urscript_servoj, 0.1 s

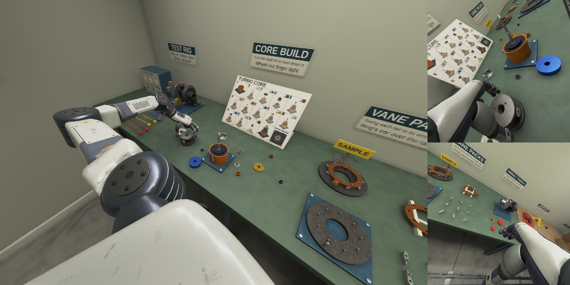R joints -41 72 86 115 90 -98 7, 343 -523 1175, 0 0 -100, 100 0 0, 96, tips 15 -12 123, 21 106 124, 4 106 125, -13 107 122, -28 104 102. L joints 102 112 -113 80 124 -62 -74, 300 663 912, 1 0 -100, -87 49 0, 87, tips 14 5 125, 24 -98 126, 7 -98 125, -10 -40 66, -21 -39 60. Torso joints 709. Base. Head 57 43. Camera 95 69 1426, 40 61 -69, 84 -54 0
servoj([-0.7189, 1.2510, 1.5060, 2.0033, 1.5669, -1.7167, 0.1140]) # right
rq_move(0) # right
set_thumb([0.015, -0.012, 0.123]) # right
set_index([0.021, 0.106, 0.124]) # right
set_middle([0.004, 0.106, 0.125]) # right
set_ring([-0.013, 0.107, 0.122]) # right
set_little([-0.028, 0.104, 0.102]) # right
servoj([1.7733, 1.9634, -1.9749, 1.3906, 2.1703, -1.0838, -1.2983]) # left
rq_move(23) # left
set_thumb([0.014, 0.005, 0.125]) # left
set_index([0.024, -0.098, 0.126]) # left
set_middle([0.007, -0.098, 0.125]) # left
set_ring([-0.010, -0.040, 0.066]) # left
set_little([-0.021, -0.039, 0.060]) # left
set_torso([0.709])
set_base([0.000, 0.000, 0.0000])
set_head([0.9947, 0.7561])

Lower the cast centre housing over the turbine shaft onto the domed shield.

rq_move(42) # left
set_thumb([0.015, 0.001, 0.125]) # left
set_index([0.024, -0.095, 0.126]) # left
set_middle([0.007, -0.093, 0.125]) # left
set_base([0.000, 0.000, -0.0004])
set_head([0.9926, 0.7557])
